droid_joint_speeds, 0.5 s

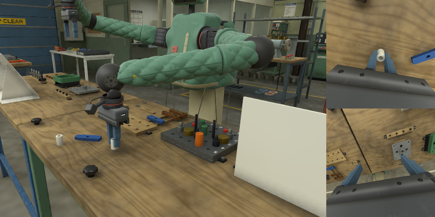R joints 106 49 -85 105 -75 103 -122, 738 -229 363, 0 0 -100, 0 -100 0, 110. L joints 88 54 -96 83 89 -82 32, 882 460 41, 1 0 -100, 6 -100 0, 20. Torso joints 673. Base. Camera 1212 1095 382, -61 -73 -31, -77 64 1

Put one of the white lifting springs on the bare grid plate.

[0.01, -0.01, 0.00, -0.02, 0.01, 0.01, -0.01, 0.00, 0.15, 0.36, 0.00, 0.49, 0.03, -0.13, 0.12, 1.00, -0.013, 0.000, 0.000, 0.000]
